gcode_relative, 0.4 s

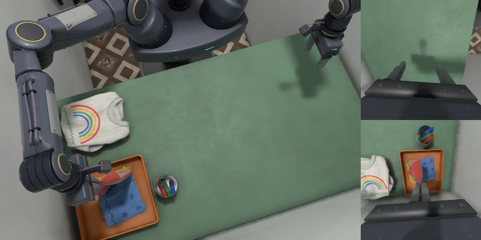R 576 -417 251, 13 8 -99, 99 4 13, 3. L 370 350 172, 20 -3 -98, -96 17 -21, 80. Base. Camera 653 -196 984, -24 7 -97, 29 96 0

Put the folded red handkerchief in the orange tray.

T1 G91 G1 X20.7 Y0.7 Z-16.1 A0.5 B-2.2 C-0.4 S3.8
